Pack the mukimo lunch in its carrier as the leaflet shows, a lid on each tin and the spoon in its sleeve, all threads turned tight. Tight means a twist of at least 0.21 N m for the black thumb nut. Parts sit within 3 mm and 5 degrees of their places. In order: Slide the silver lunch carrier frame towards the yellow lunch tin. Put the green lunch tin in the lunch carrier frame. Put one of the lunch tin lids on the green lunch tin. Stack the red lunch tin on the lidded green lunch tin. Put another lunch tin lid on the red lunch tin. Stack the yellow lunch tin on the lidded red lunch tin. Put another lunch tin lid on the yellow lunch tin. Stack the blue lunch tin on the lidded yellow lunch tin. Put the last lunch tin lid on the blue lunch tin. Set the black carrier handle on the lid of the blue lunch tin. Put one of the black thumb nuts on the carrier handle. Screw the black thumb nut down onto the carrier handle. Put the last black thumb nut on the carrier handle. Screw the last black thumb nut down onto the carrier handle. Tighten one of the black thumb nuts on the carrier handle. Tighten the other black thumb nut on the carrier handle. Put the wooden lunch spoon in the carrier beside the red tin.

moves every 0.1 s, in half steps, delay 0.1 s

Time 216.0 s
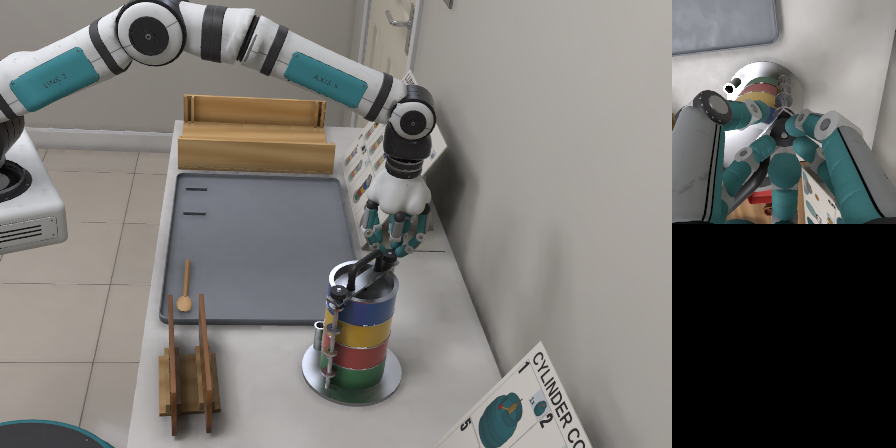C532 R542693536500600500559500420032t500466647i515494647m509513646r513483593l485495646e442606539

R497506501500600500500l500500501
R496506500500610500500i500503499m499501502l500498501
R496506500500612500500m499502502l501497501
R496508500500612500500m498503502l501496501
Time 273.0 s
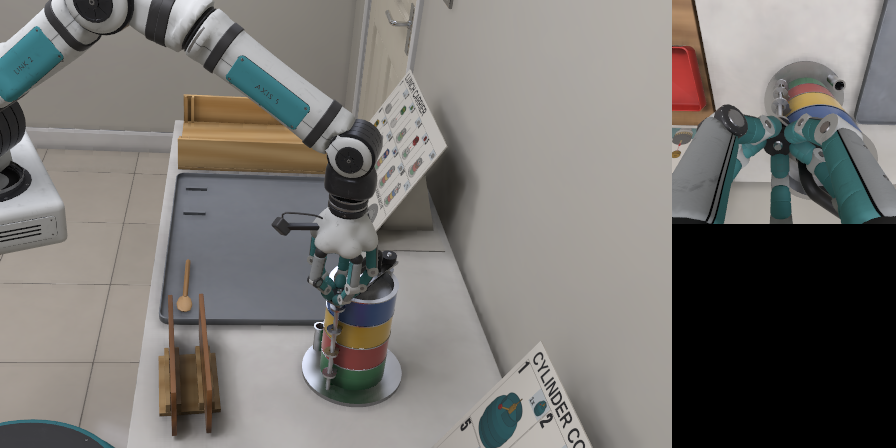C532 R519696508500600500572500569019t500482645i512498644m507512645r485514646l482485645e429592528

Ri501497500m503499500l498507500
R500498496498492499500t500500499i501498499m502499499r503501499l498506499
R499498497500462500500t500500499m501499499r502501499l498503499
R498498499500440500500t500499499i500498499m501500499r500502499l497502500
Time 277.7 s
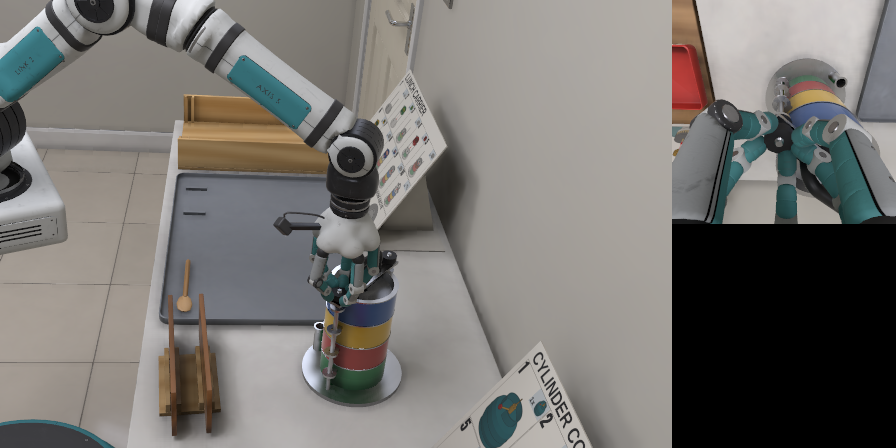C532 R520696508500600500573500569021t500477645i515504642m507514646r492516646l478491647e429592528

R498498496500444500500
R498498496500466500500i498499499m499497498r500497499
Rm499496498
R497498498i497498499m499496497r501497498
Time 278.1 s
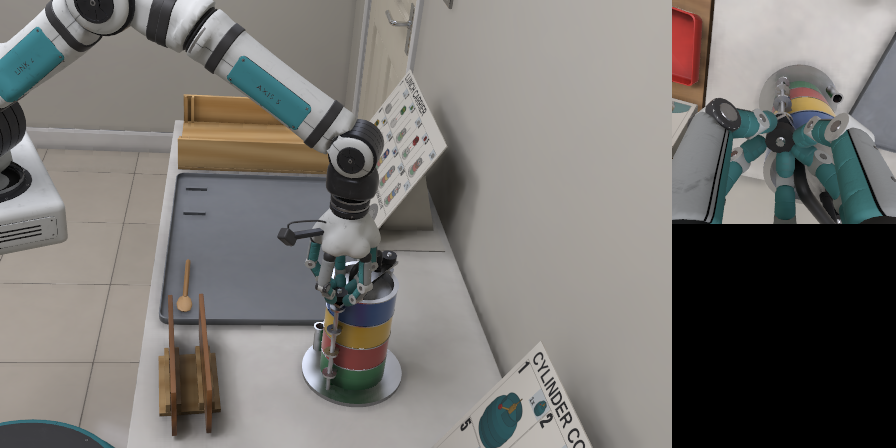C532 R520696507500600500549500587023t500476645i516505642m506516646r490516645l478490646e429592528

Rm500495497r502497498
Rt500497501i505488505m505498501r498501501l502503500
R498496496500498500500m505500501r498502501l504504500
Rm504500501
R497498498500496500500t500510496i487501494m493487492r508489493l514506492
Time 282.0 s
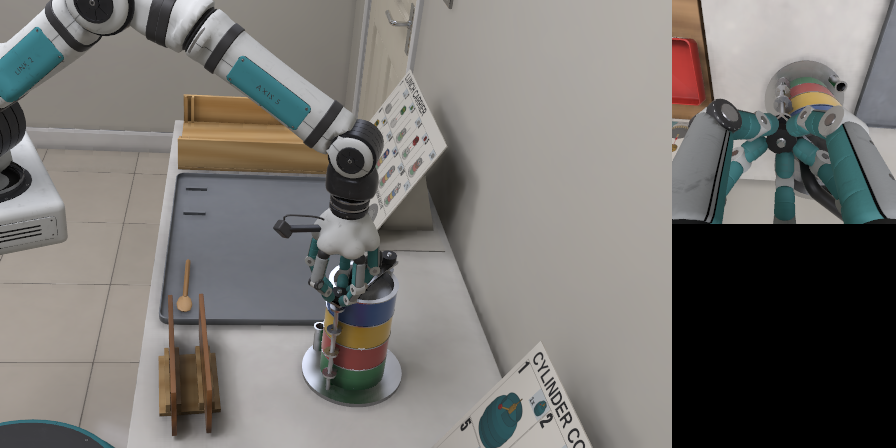C532 R520696507500600500564500577024t500478644i517494645m507516646r489516645l480490646e429592528

Ri497500499m499496498r502497499
Rr503498499
Ri496500498m499495498l502502499
Rt500501500i493501497m500490496r505494496l507507496
R498498499500498500500t500513494i478507486m490477485r515481485l523512485
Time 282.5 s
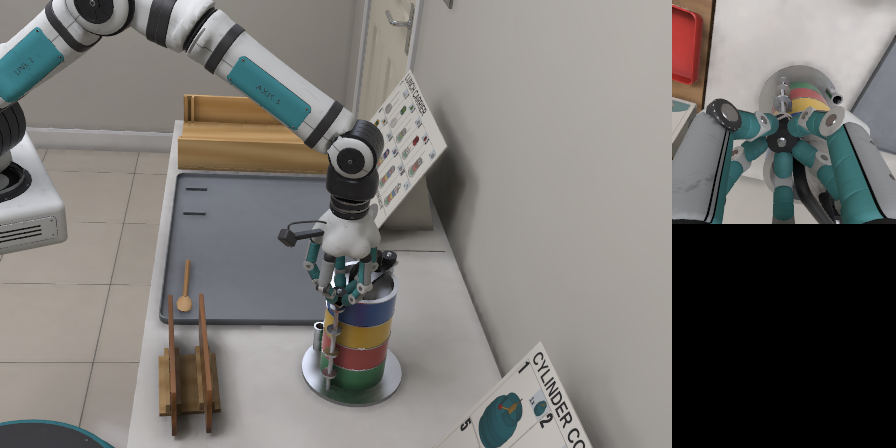C532 R520696507500600500549500587023t500478644i517495645m506517645r488515645l480490646e429592528

Rt500524485i465511472m482467470r522470471l535516471
R496496500500496500500t500526482i463511467m480465465r523469467l537517467
R496496500m481466466l535517468
Rr523470468
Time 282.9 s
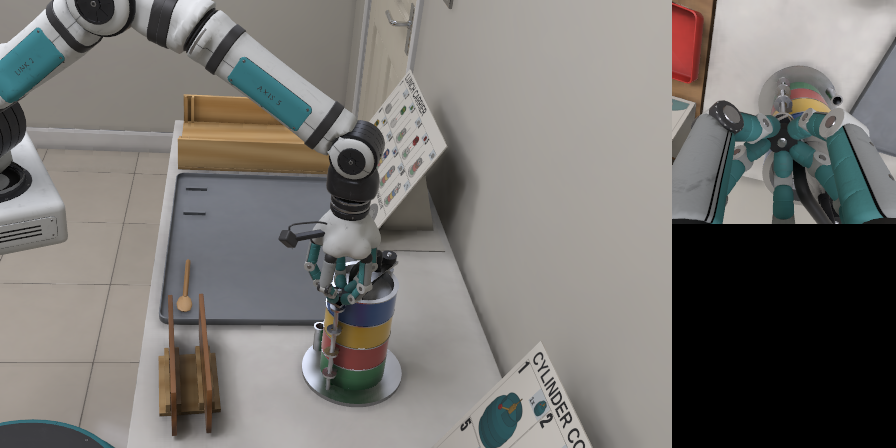C532 R520697507500600500547500588019t500481643i516497644m504515644r489513644l483490644e429592528

R496494500500506500500t500524483
R497494501500522500500m483465467
R497496501500536500500
R496496500500542500500
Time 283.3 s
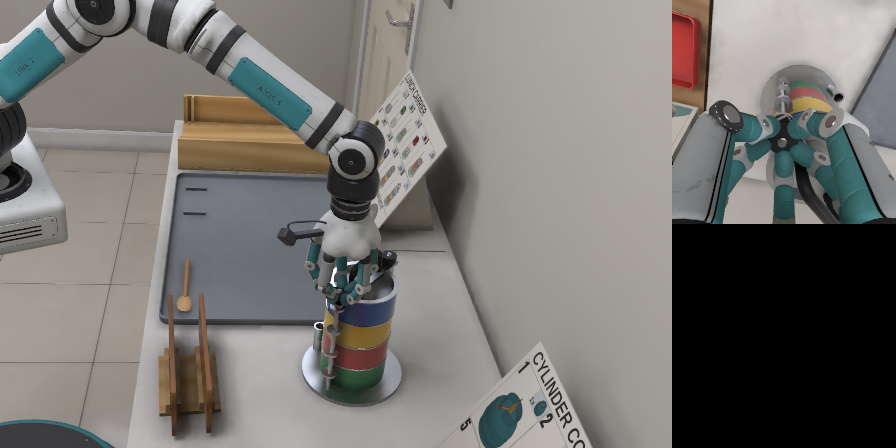C532 R520697507500600500555500583019t500481643i517496644m505515644r491514644l483491644e429592528

R496496500500538500500
R495496501498524499500m480466465r518468469l535512469
Ri464514467r517467469l536509469
hold
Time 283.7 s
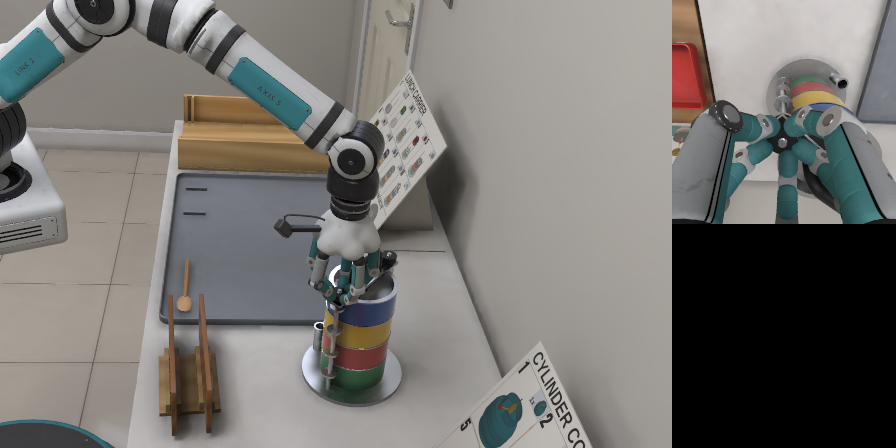C532 R520697507500600500572500570019t500480643i515492644m507514645r494515644l482495644e429592528

Ri465516467r516466469l537507469
hold
hold
Ri465517467m478468465r515466469l538506469
hold
R496496500500502500500
Rt501525482i466518467r514465469l538505468
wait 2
Rt501525482i466519467m477469466r514465469l539504468
hold
Rt501521486i470515473m481474474r513470475l533506475
Rt500508496i488507493m492488492r505487493l514503493
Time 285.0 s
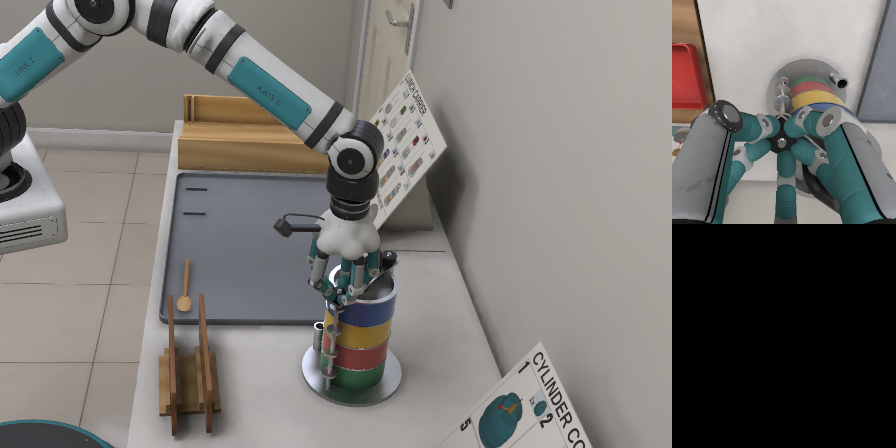C532 R520697507500600500572500570019t500480643i515493644m506514644r492515644l483491645e429592528

R496496500500504500500t500499500i500500501m500499500r501500500l500502500
Ri500501500m500499500r500499500
R497498498500496500500i500500499m499499499
R498498499500468500500i499501499
R497498501500442500500t500501500
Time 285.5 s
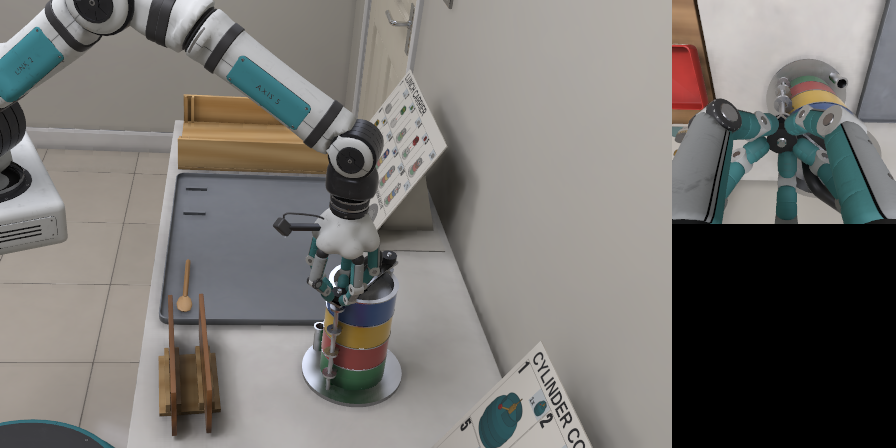C532 R520696507500600500572500570023t500478644i517492645m508516646r492517645l480492646e429592528

R497498501500454500500t500502500m499497499r502497498
R497498501500480500500i497500499m500496499
Rt500502499i496499498m500495498l503503498
Ri495499498m500494498r504497497
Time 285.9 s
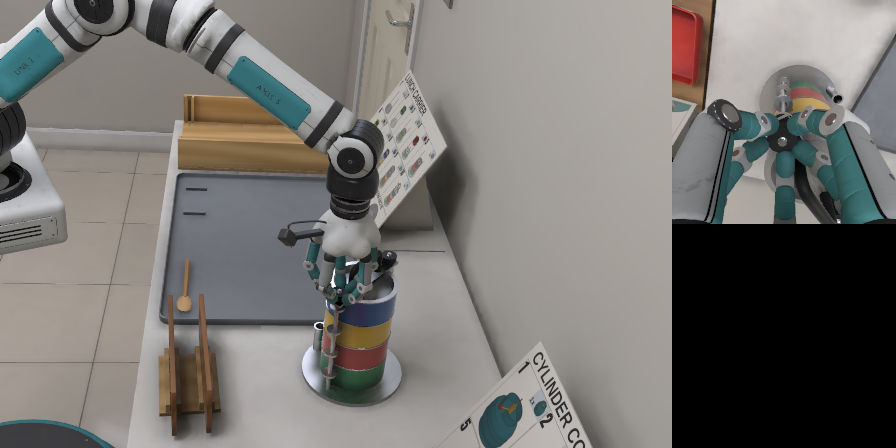C532 R520696507500600500549500587023t500479644i518494645m506517646r490516645l481491646e429592528

Rt500500501i496501499m502492498r502496498l504505498
Rt500512495i480507488m491479487r511482488l520510488
R496498500500498500500t500523486i467511474m483468472r520471474l533515474
R496498500500496500500t500527481i462512466m480465465r523468467l538516466
Rl536517467
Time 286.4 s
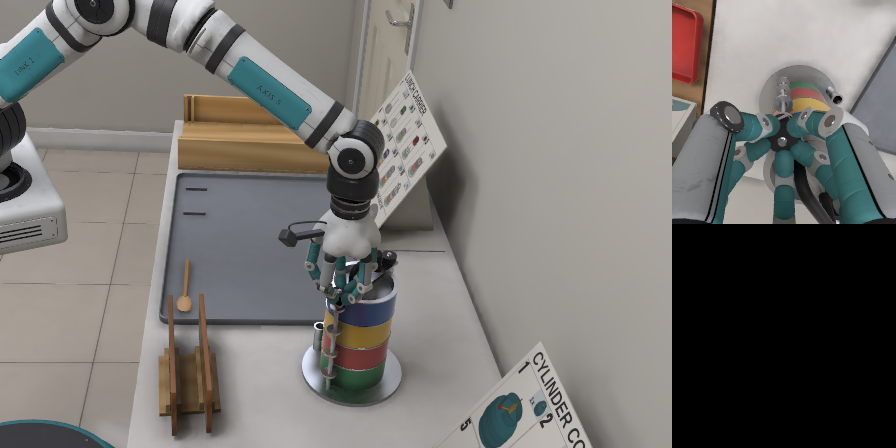C532 R520696507500600500548500588019t500480644i517495645m505515645r490514644l483491645e429592528

hold
R496496500500502500500r523470468
R496496500500518500500i463510467m483465466l535518468
R496496500500534500500
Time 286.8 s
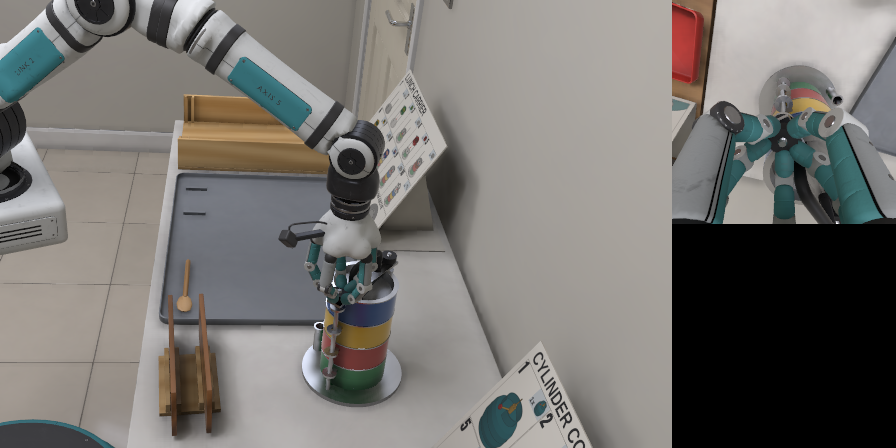C532 R520696507500600500549500587019t500481643i517495644m504516644r491514644l483491645e429592528

R495496501500540500500
R495496501500540500500m481465465l536515468
R495496501500528500500i463513466m479466465r519468468l536512468
hold
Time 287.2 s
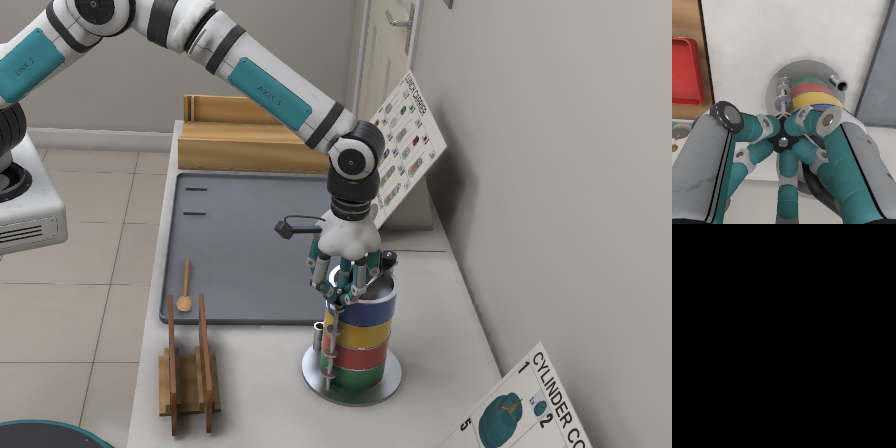C532 R520696507500600500570500571019t500481644i516492644m508514645r495516644l483495644e429592528

Ri464515467m477467465r517467469l537508469
hold
Ri465516467r516466469l538507468
hold
Ri465517466m476468464l538507468
hold
hold
Ri465518466r515466469l538506468
hold
Rm476468464r514465469l538505468
hold
Rt501526481i466519466l538504468
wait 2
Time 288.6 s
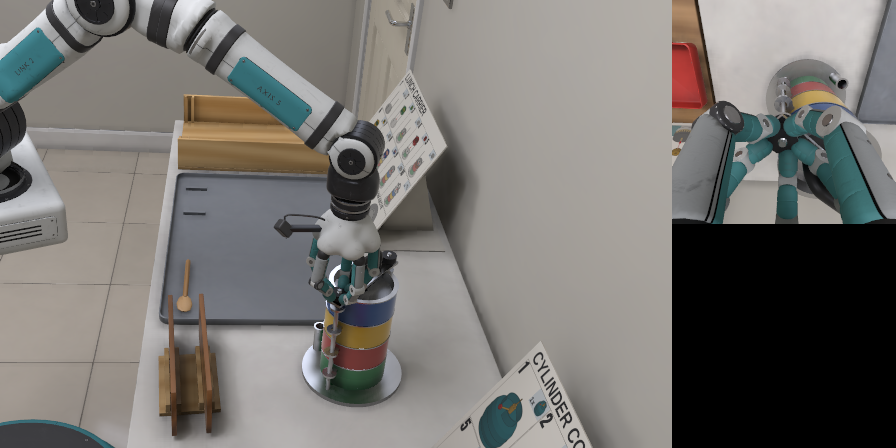C532 R520696507500600500571500570019t500480644i516493644m507515645r494515644l483492644e429592528

hold
Rt501526481i466519467m475469464r514464469l537507469
hold
hold
hold
Rt501526481i466520467r513464469
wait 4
Rt501526481i467521467r512463469
hold
hold
hold
R495496501500506500500t501516490i478513483m484481483r507476485l523505485
R495496501500508500500t500502499i498501499m498498499r501497499l503501499
R497496501500506500500t500499500i501500500m501500500r499500500l500499500
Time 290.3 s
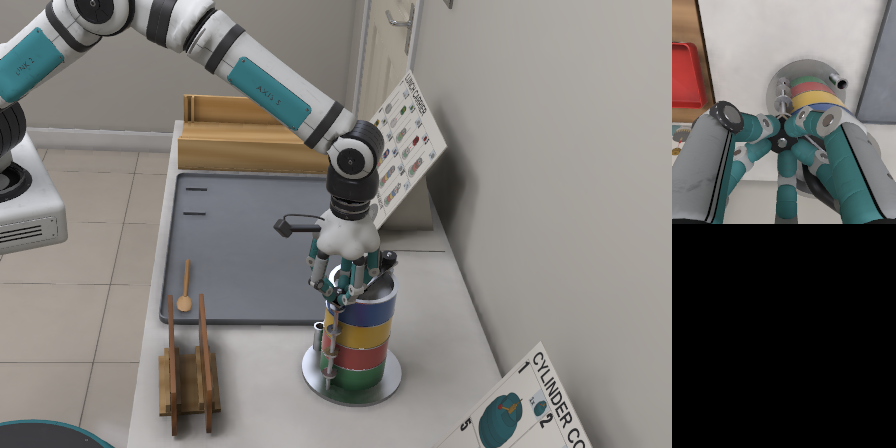C532 R520696507500600500571500570020t500480644i515493644m506515645r493516645l483492645e429592528

R497498501500496500500l501499500
R497498501500468500500r500499499l502499499
R497498501500444500500m499499499
R497498501500456500500m499499499r501498499
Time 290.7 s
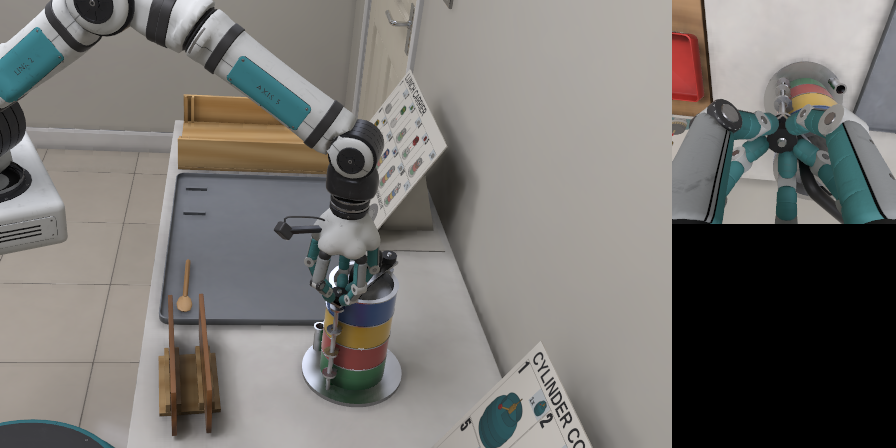C532 R520696507500600500560500580024t500478644i518493645m507517646r491517645l481490646e429592528

R497498501500482500500i498500499m499498499r502498499l502502499
Rt500502499m500497499
Ri497500499r503498499l502503499
Rt500501500i495502498m501492497r502494497l504507497
Rt500513494i479507487m491478486r512481487l521512487
R496498500500498500500t500523485i466511473m482468471r520470472l533516472
R496498500500496500500t500526482i463512467m480466466r522468467l537517467
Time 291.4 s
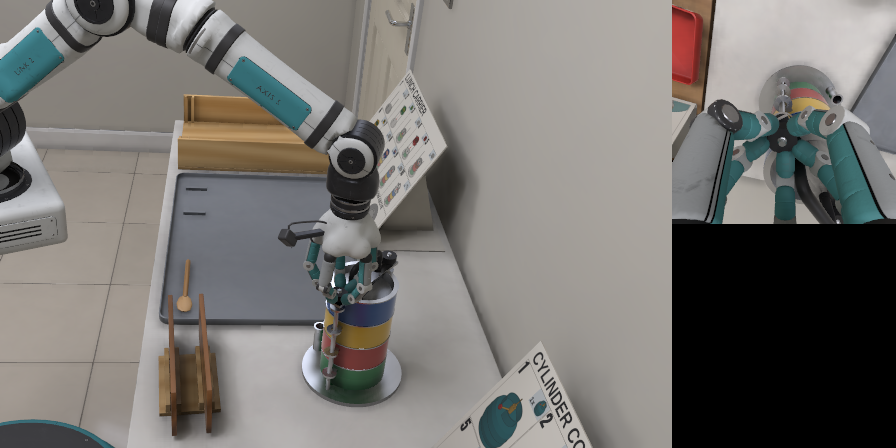C532 R520696507500600500549500587021t500479644i517494645m506516645r491515645l482490645e429592528

R496496500500496500500l535518467
Rl535518468
R496496502500504500500i464510468m483466468
R496496502498520499500
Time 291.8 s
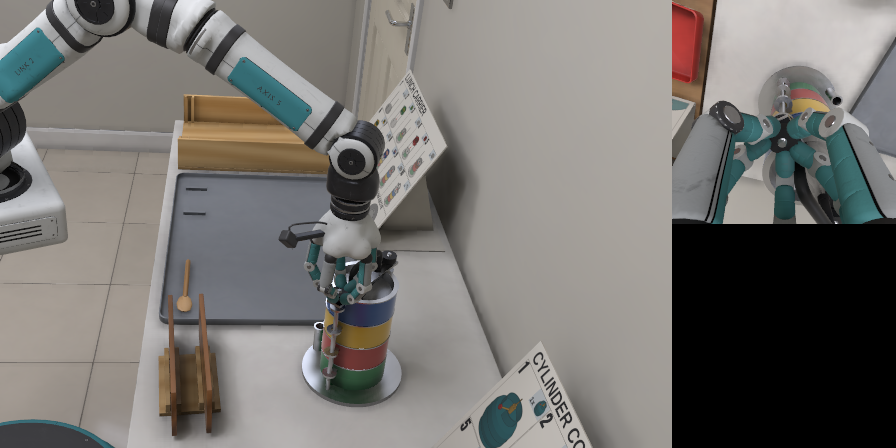C532 R520697507500600500547500588019t500481643i516496644m504516644r491514644l484490644e429592528

R495496501498534499500
R495496501500540500500
R495496501500540500500
R495496501500528500500m479467467r519468469l536513469
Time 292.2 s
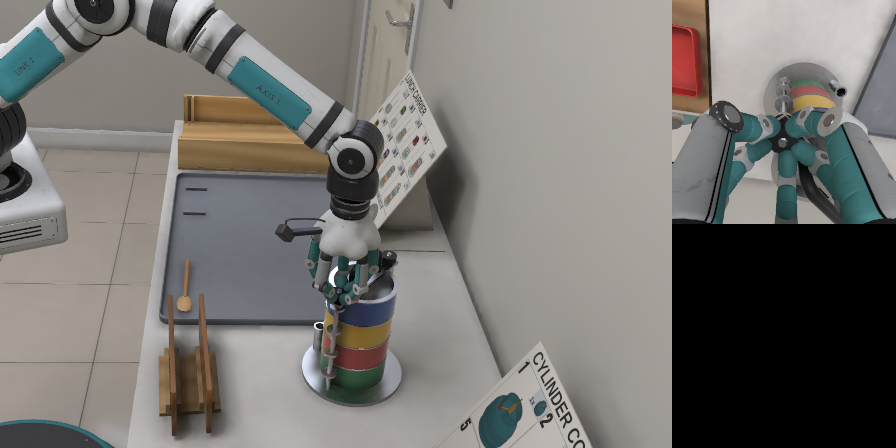C532 R520696507500600500563500577019t500481643i516493644m507515644r494516644l483492644e429592528

Ri465514468m478468466r517467469l537510468
hold
Ri466516468m477469466l538508467
hold
Rr516466469l539507467
hold
Ri467517468m476469466r515466469l539507467
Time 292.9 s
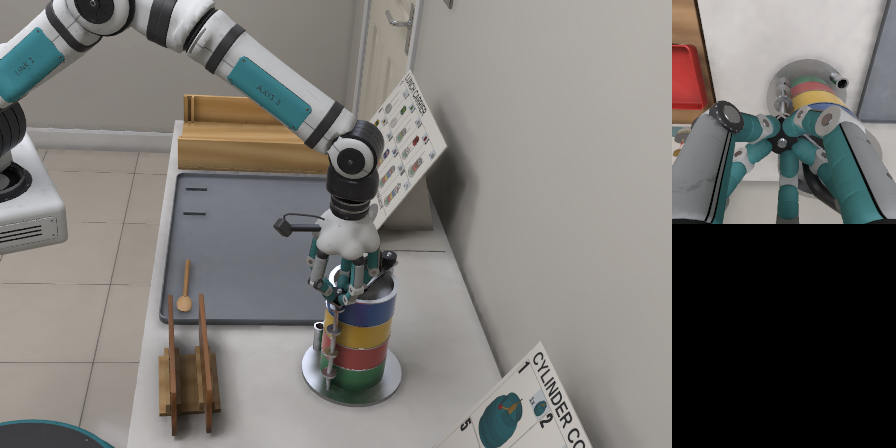C532 R520697507500600500572500569019t500481643i515492644m507514644r494516644l483493644e429592528

hold
Ri467518468m476470466l539506467
hold
Rr515465469l539505467
hold
Ri467519468m475470466r514465469l540504467
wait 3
Ri468520469m475471467l539508467
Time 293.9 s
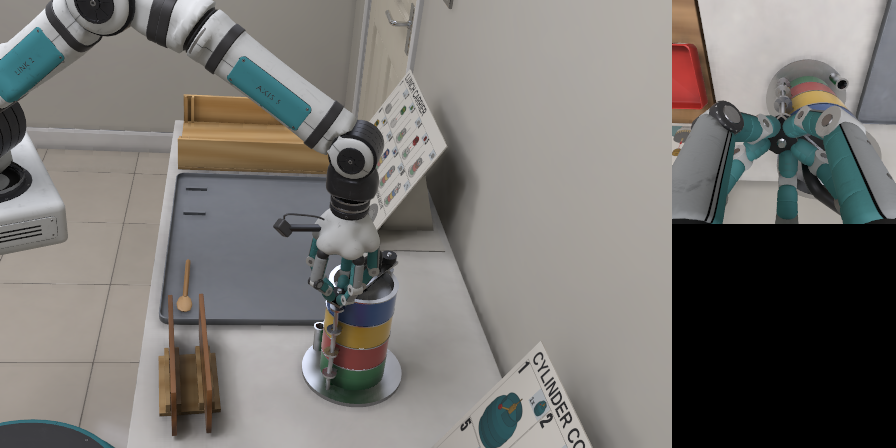C532 R520697507500600500571500570019t500481643i515493644m506515644r494516644l483490644e429592528

hold
Rr514464469
hold
hold
hold
Ri468520469r513463468
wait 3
Ri469521469r512463468l539508466
hold
hold
Rt500514492i481510486m486484486r509478486l523505486
R498496499500506500500t500500499i500499500m500500501r501500500l501500500
Rt500499500m501500500r500501500l501500500
R497498498500496500500r500499500l501500500
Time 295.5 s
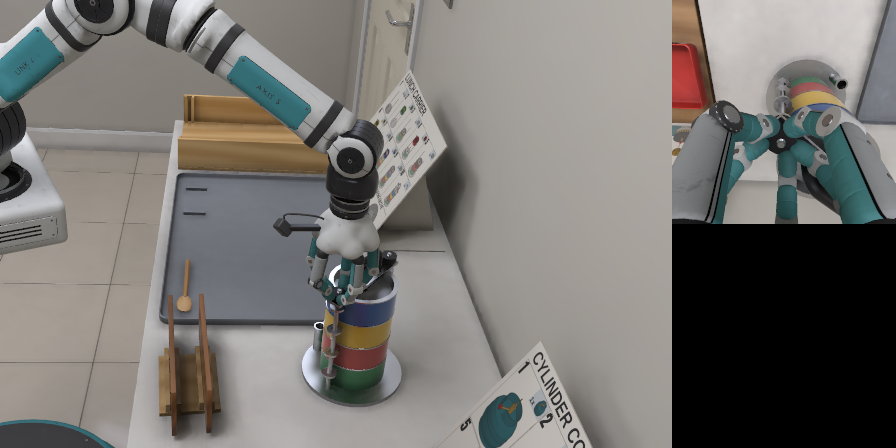C532 R520696507500600500572500570020t500480644i515492644m506515645r493516645l482490645e429592528

R496498500500466500500r500498499l502500499
R497498501500442500500m498499499
R497498501500456500500i498501499m498498499
Rt500502499l502501499
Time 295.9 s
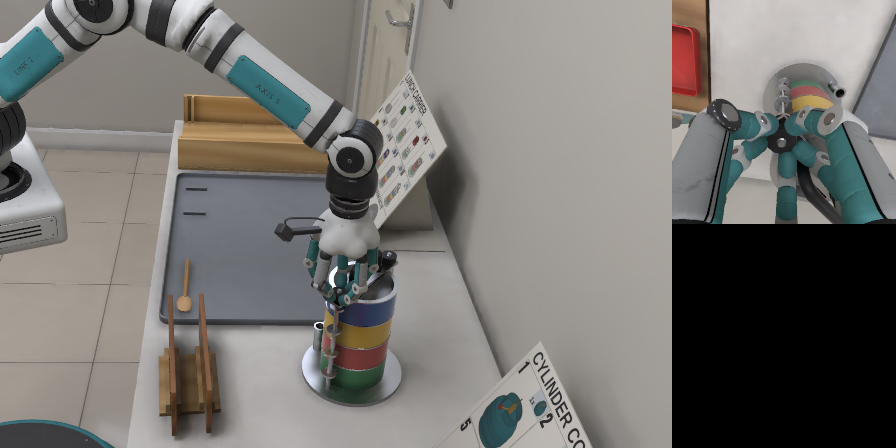C532 R520696507500600500555500584024t500479644i517493645m506517645r491518645l482488646e429592528

Ri497500499m499497499r504498498
Rt500503499m499496499l502502499
Rt500500501i496502498m502491497r502494497l504508497
R497498501500498500500t500512494i480507487m492478486r512480486l520514486
Rt500523485i467511473m483468471r520470472l533518472
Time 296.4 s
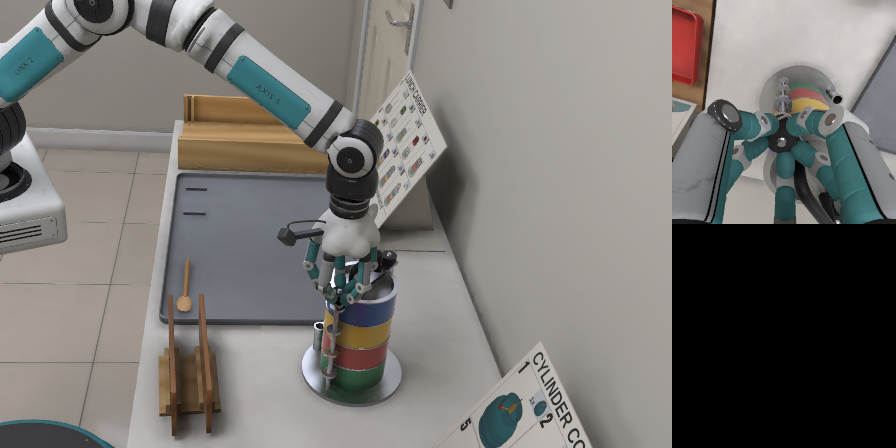C532 R520696507500600500549500587023t500479644i517494645m506517645r490516645l482489645e429592528

R498498499501496498500t500526481i463512467m481466465r523468467l537518466
Rt500525482m482466467r522469468l535519468
R497496501t500524483
R497496501500504500500i464510468
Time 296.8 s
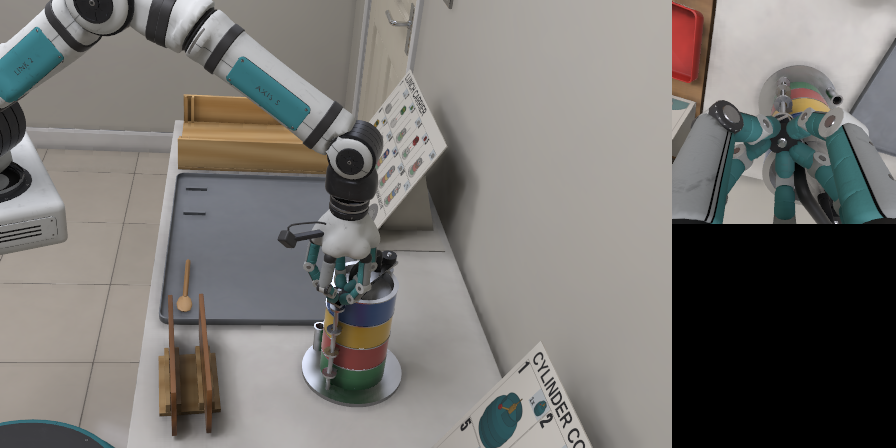C532 R520697507500600500547500588019t500481643i516496644m504516644r491514644l484489644e429592528

R497496501500518500500
R497496501500534500500
R497496501500542500500
R497496501500540500500l535516469
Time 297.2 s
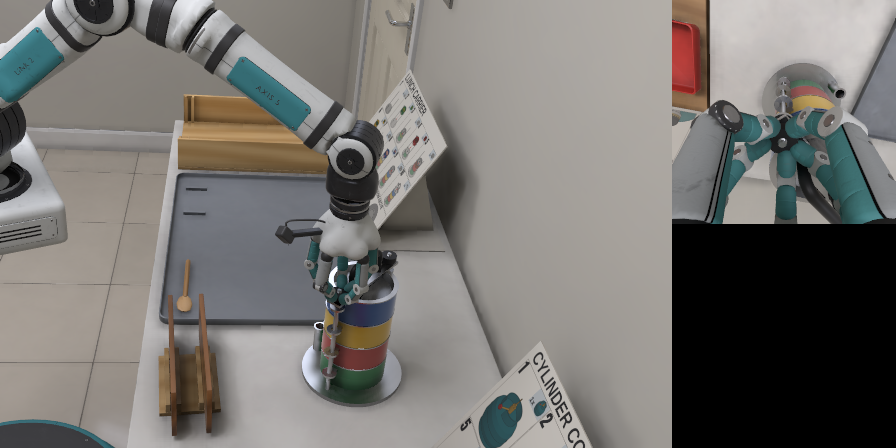C532 R520696507500600500561500579019t500481643i516494644m506515644r493515644l484491644e429592528

R496496502500526500500m479467466r519468469l536513468
Ri465514468m478468466r517467470l537510468
Rt500522485i468515471m478470469r515469473l536508471
Rt500520488i471515476m480473474r513471478l533506476
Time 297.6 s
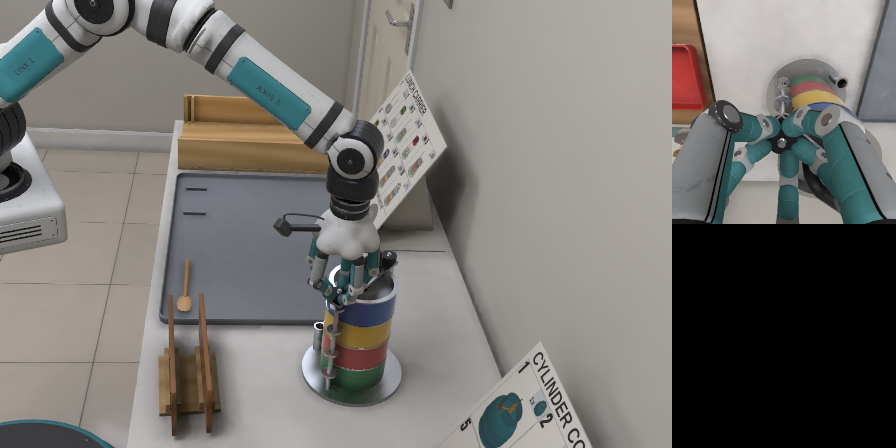C532 R520696507500600500572500569019t500481643i514491644m507514644r494516644l482492645e429592528

Rt500519488i472515477m480474475r512472479
Rt500522485i469516472m478472470r514469474l536507471
Rt500525482i466517468m476469465r516467469l539508466
Rl539507466
Rt500524483m476470466r516466470
Rt500520487i471513476m480474474r515473477l533508475
R497496501500502500500t500508496i488507493m491489492r506488493l515502493
R497498501500504500500t500499500i500500501m500499500r501500500l501500500
R497498501500502500500i500501500m499500500r500499500l501500500
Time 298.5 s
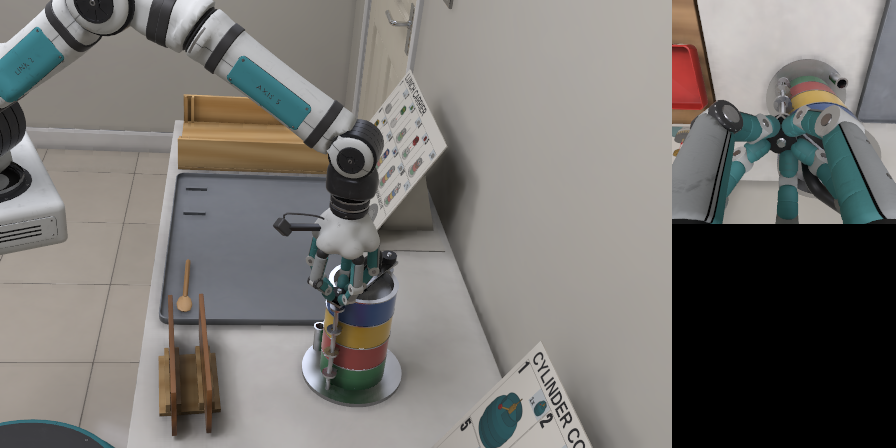C532 R520696507500600500572500569020t500480643i515491644m507515645r494517644l481492646e429592528

R496498500500496500500t500501499i499501499m499499499r500499499
R497500498500468500500
R498500499500442500500
R497498501500454500500r502497499
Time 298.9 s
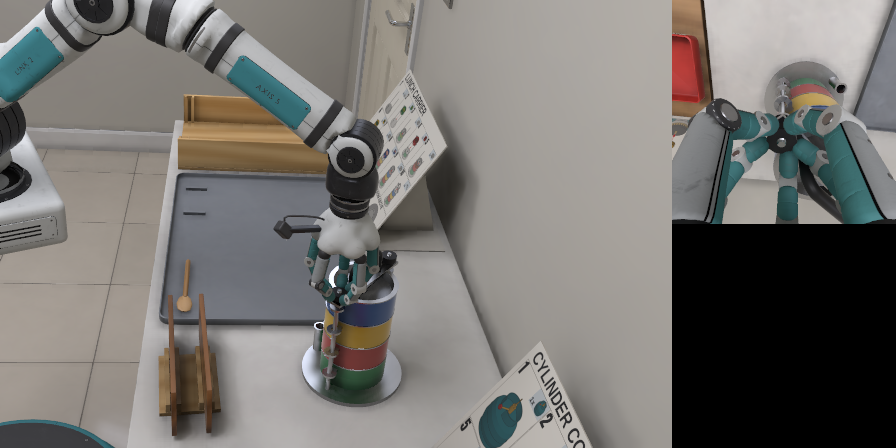C532 R520696507500600500561500579023t500479643i516492645m507516645r492518645l480491646e429592528

R497498501500480500500t500503499i496500498l503502498
Rm500496499r504498498
Rt500503499i495499497m500495498r505498497l503503498
Rt500498501i497502498m502493498r502495498l504506498
Rt500510495i481508488m492480487r511481488l520511487
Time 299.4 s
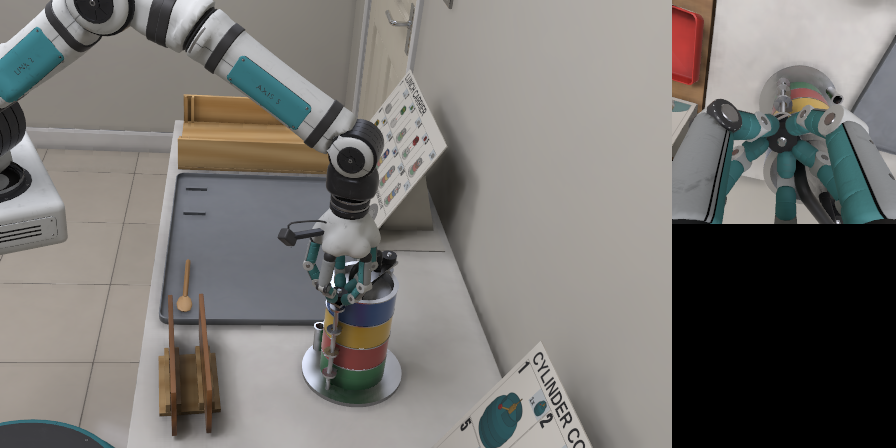C532 R520696507500600500549500587023t500479644i517493645m506517645r491517645l481490646e429592528

R497498501500496500500t500521487i468512474m483469473r519470474l533516473
Rt500526482i463513467m480466466r522467467l537518466
R496498500501496498500m481467467r522469468
R496498500501498498500t500524483i463511468
R497496501500504500500i463510468m483466468
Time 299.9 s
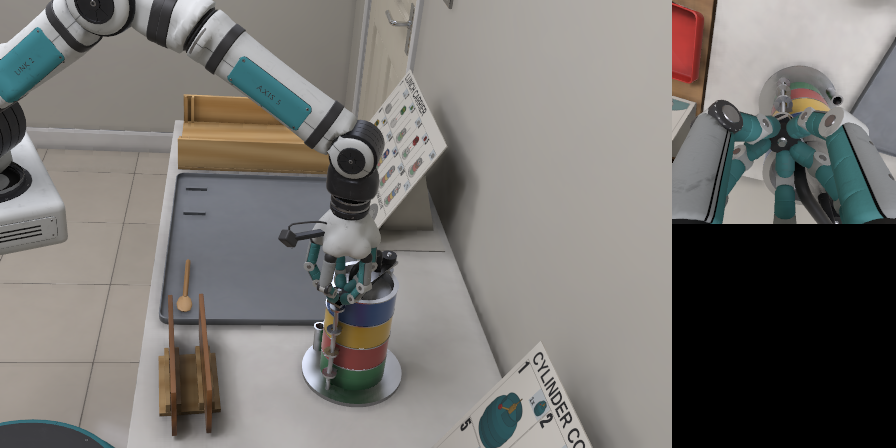C532 R520696507500600500547500588019t500481643i516495644m504516644r491514644l484490645e429592528

R497496501500518500500t500523484i463509468r523469467
R497496501500532500500
R497498501500540500500
R496498502500540500500
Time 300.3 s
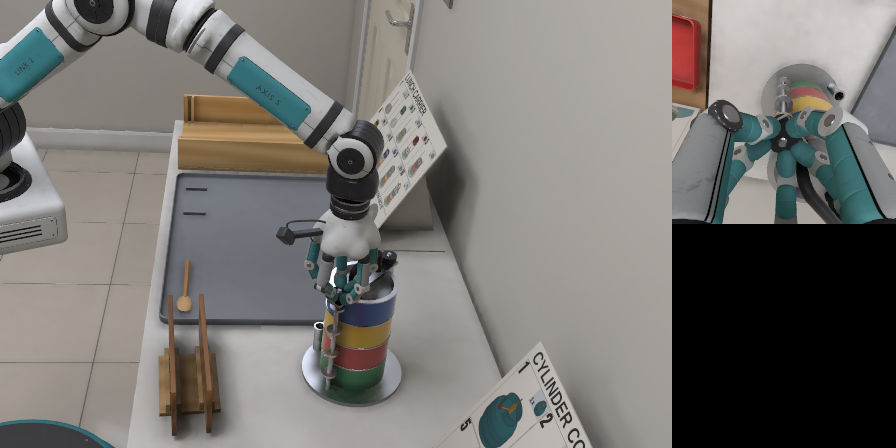C532 R520696507500600500557500582019t500481642i516494644m506515644r493515644l484491645e429592528

R495498501500528500500i463513467m479467466r518467469l536514468
Rl537511468
Ri464515467m477468466r516466469l537509468
Rm477468465l538508467
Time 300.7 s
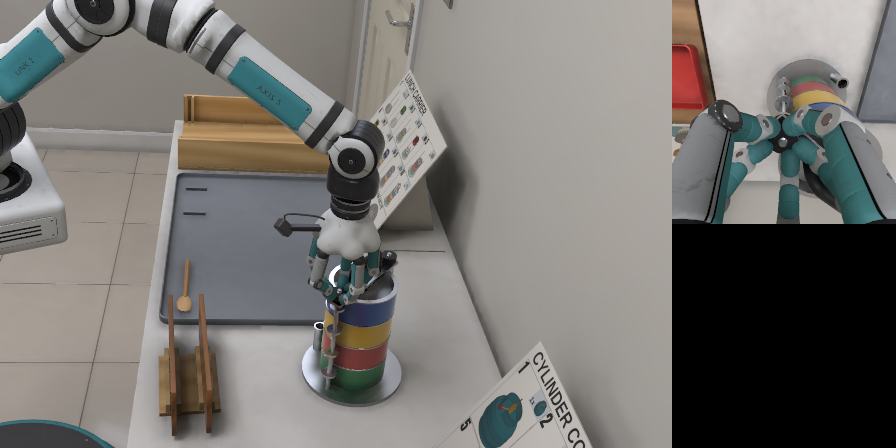C532 R520696507500600500572500569019t500481642i515491644m508514645r495516644l482494645e429592528

hold
Ri466516468r516466469l539508467
hold
Rt500518488i466515468m479468466r518466467l538513466
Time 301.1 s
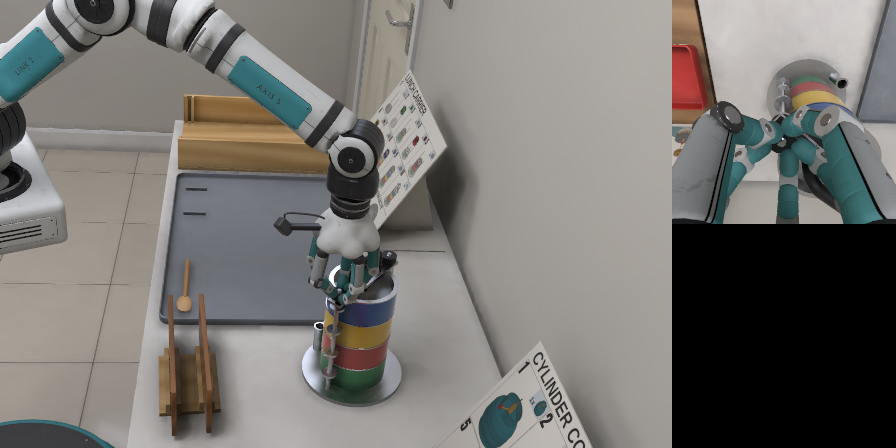C532 R520696507500600500572501569016t500485639i514491644m507514644r495516644l482493645e429592528

hold
hold
hold
hold
hold
hold
hold
hold
Ri466516468l539511466
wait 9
Rm478468466l539510466
hold
hold
hold
R496500500502502497500t500511494i479510485m486480484r511479485l525506484
Rt500501499i498501499m498498499r501498499l503501499
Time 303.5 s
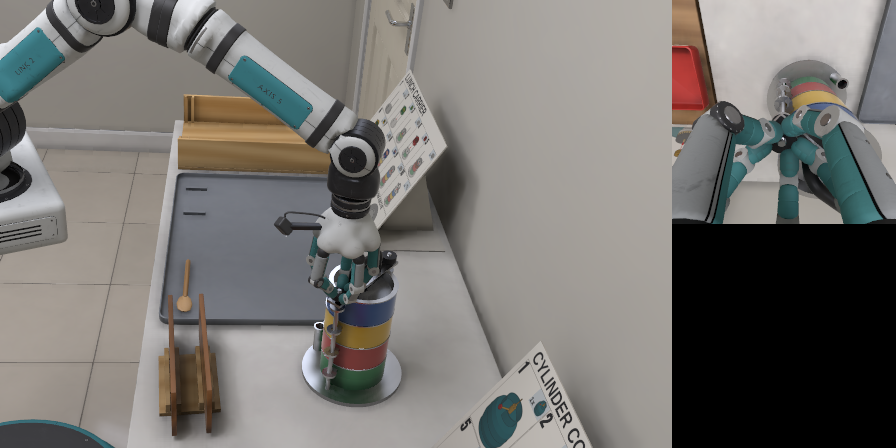C532 R520696507499600499572501569016t500485640i514491644m508514645r495516644l482494645e429592528

Rt500499500i499500500m499500500r500499500l501500500
R497500501503492499500t500500499
R497500501502464501500t500501500i498501499m499498499r501498499l502500499
R497500501500442500500t500501500m499498499
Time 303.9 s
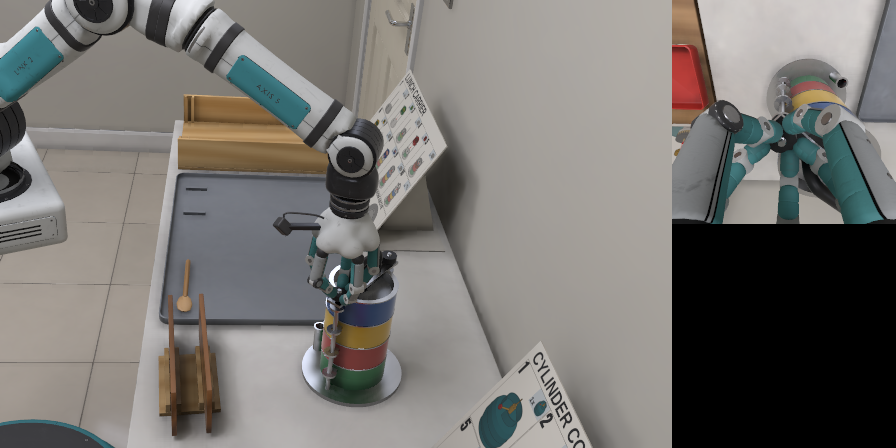C532 R520696507500600500571500570019t500484640i516490645m509516646r494518645l480494646e429592528

R498500499501456498500
R498502499501482498500m500496498l503502498
Ri496500498r505497497l504503498
R497502501500498500500i495499498m500494498r506497497l504504498
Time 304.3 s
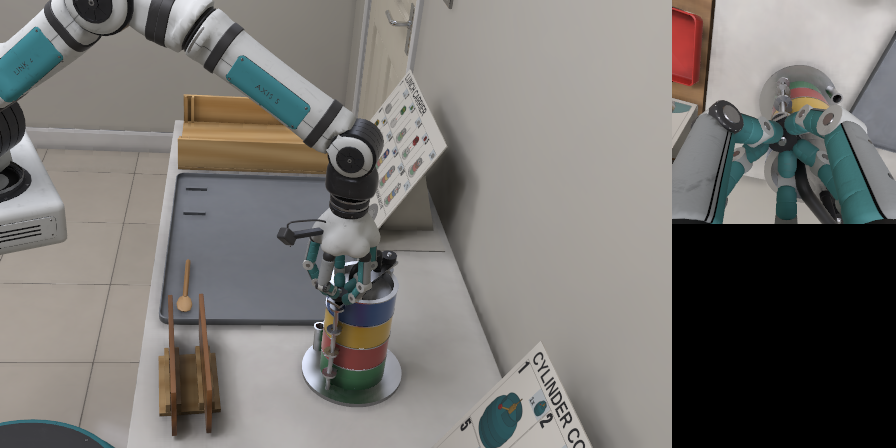C532 R520696507500600500550500587020t500485639i517492645m507517646r491518646l480492646e429592528

Rt500492506i495504498m500491497r503492497l507505497
R499502502500496500500t500504499i479509486m489478485r512479485l523510485
Rt500514492i466513472m481468471r520468471l536514471
R497504501501494498500t500519487i463514466m479466465r523467465l539516464
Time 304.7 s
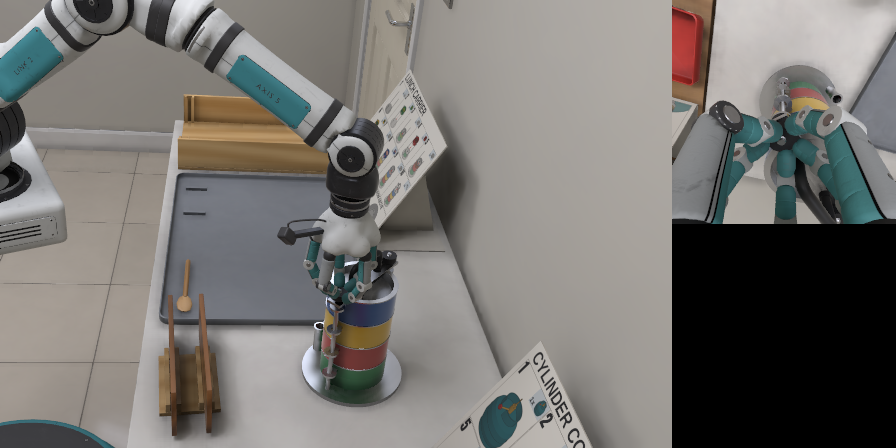C532 R520696507500600500549500587018t500484640i516493645m507516645r491516646l481491646e429592528

Ri465512468m483469469r522469468l538517465
R497508498i466513468m482469468r520471469l535518467
R497508498502504501500i465513468r521471469
R497508498500518500500
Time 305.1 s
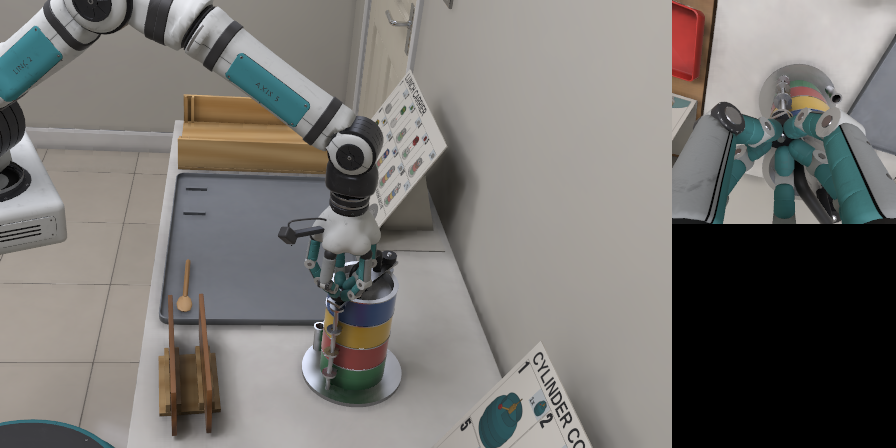C532 R520695507501600500547500588013t500484641i514494644m505513644r492511643l484490644e429592528

R497508498499532502500i465513467m481469467
R496508500501540503500
R496508500502540501500
R496508500500526500500
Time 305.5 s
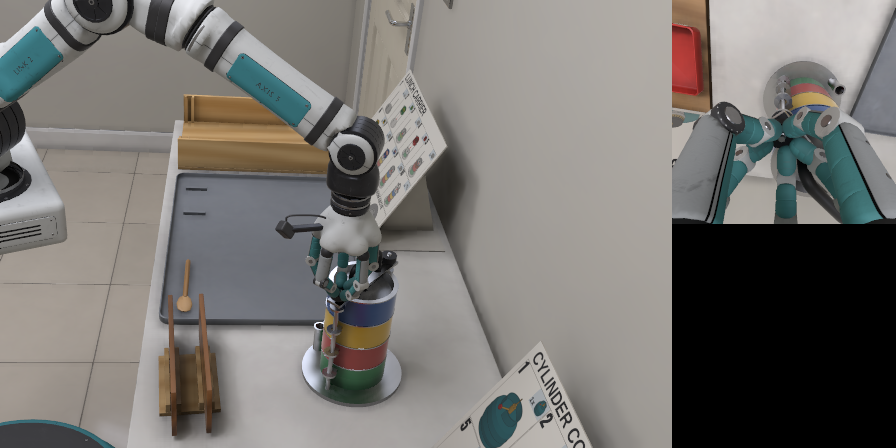C532 R520695507500600500564500577014t500484641i514492644m507512644r494513643l484493644e429592528

Rr518469468l536513467
hold
hold
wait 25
R496510500500504500500t500519486i466515468m479471467r518469468l535513468
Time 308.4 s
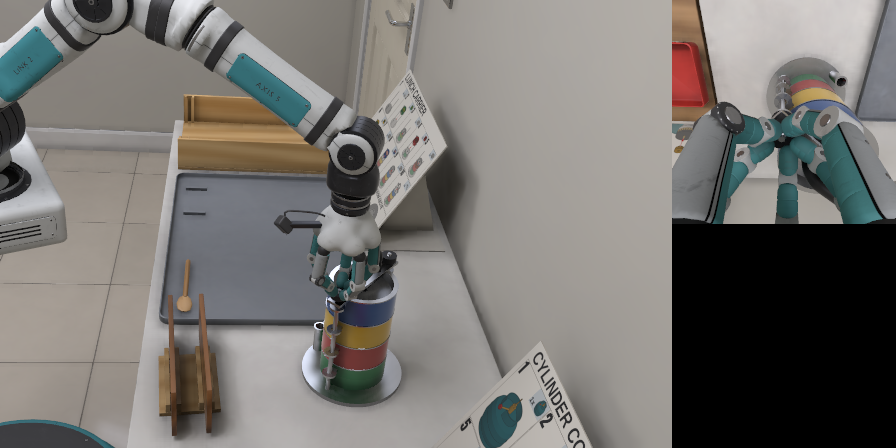C532 R520695507501600500572500570014t500484641i514491644m508511644r495513644l484494644e429592528

Rt500514491i474512478m484478478r513476479l528510478
Rt500502500i492506494m495494494r502492495l509504494
R496510500502494501500t500493505i507501502m505507502r492505502l494499502
R496510500502466501500t500491505i510500503m507510503r490507503l492498503
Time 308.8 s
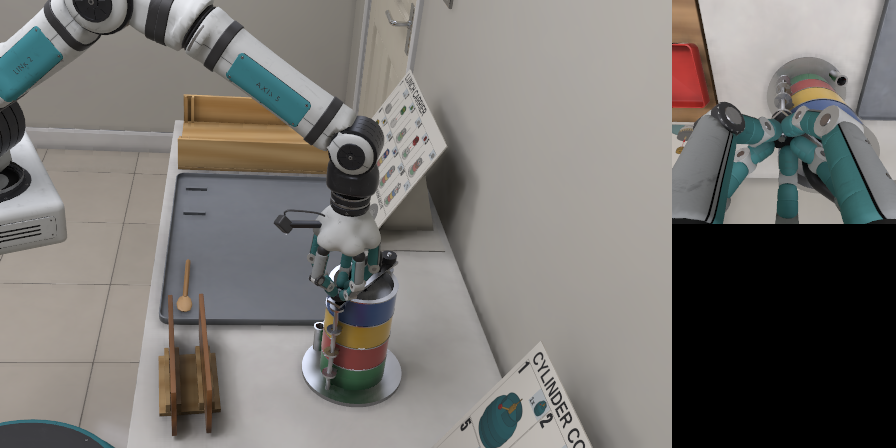C532 R520695507501600500572500569014t500484642i514491644m508511643r495514644l484495644e429592528

R496510500500442500500t500489506i512500504m508511504r489508504l491497503
R497510501500454500500t500487506i508500502m504506502r494505502l491497503
Rt500486508i502501501m501501501r498501501
Rt500485507i499501500l499500500
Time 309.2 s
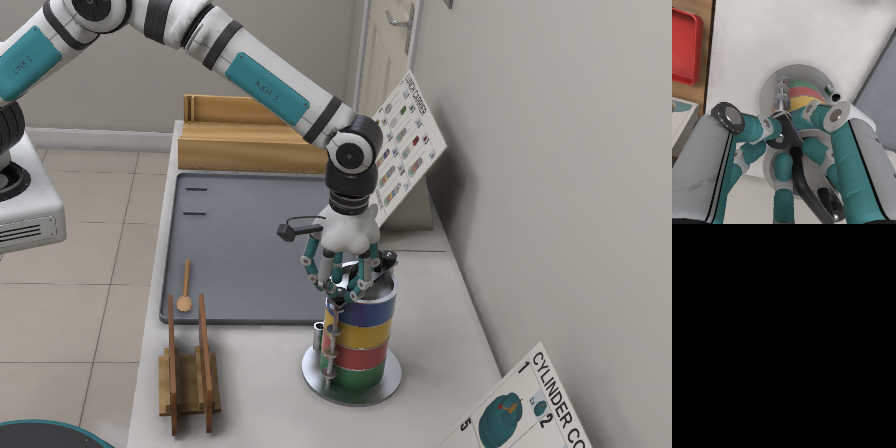C532 R519695508500600500549500587030t500482643i525492647m515521647r484520647l475492647e429592529

Rt500484508m499499500r502500500l502501500
R499514495t500491506i497501500m499498500r502499500l503501500
R500520493500496500500t500498504i495502500m497496500r504496500l506502500
R501526491502494501500t500500503i494502500m497495500r504496500l506502500
Rt500499503i494502499m496495499r504496499l506502499
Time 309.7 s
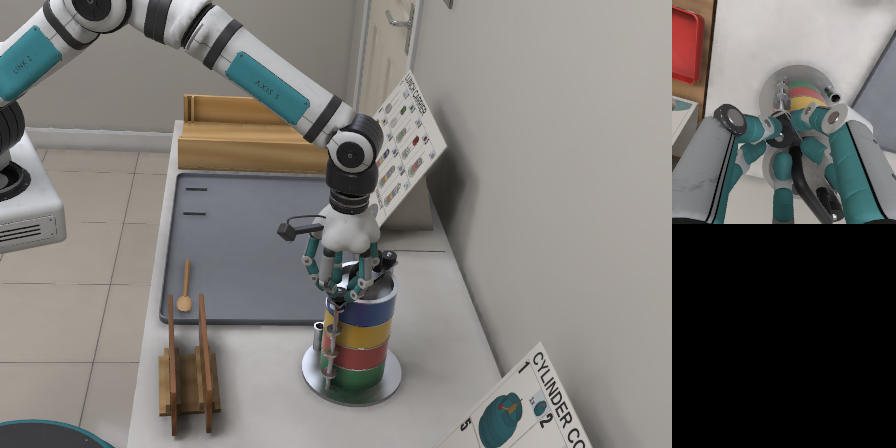C532 R519695507500600499548501587026t500484644i522493647m514519647r485519647l477492647e429592529

R505524496503496499500t500498504i494502499m496495499r501499499l501501499
R505524499501498498500t500498504i494502500m497496500
R504524500501504498500t500493504i495501500m499500499l500500499
R506524501503518499500t500498501i492502495m494491495r506490495l510503496
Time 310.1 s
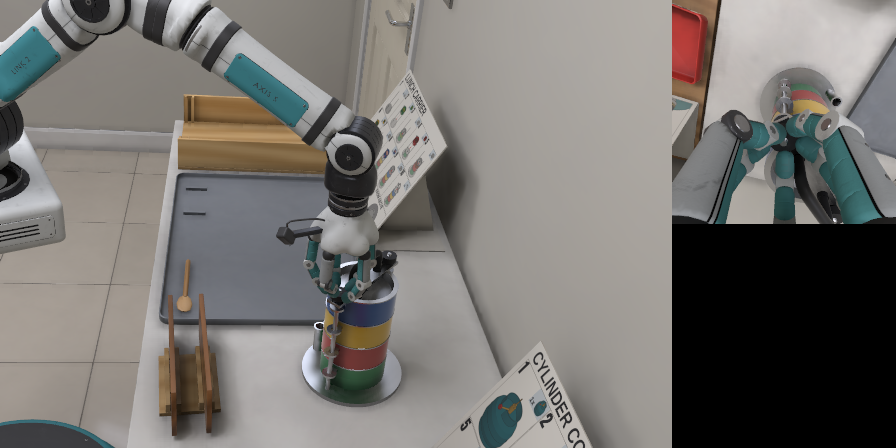C532 R519695506500600499547501588019t500489643i515495647m511516648r487519647l480494647e429592528

R506524501502532501500m494492495
R504524500502540501500r505492496
R503524502503540499500l506502497
R502524501503526499500
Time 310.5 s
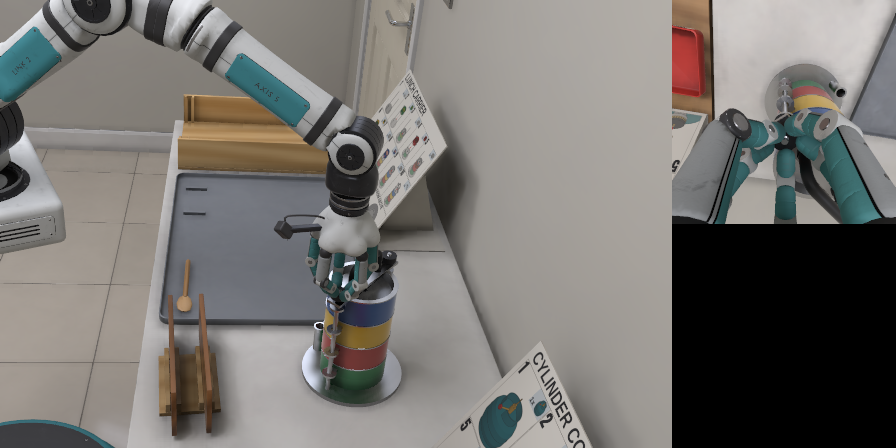C532 R519695506500600499563501577017t500488643i515493647m514513647r491517646l484495645e429592528

hold
hold
hold
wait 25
R501524503502504501500i496503498m495498498r500497499l502500499
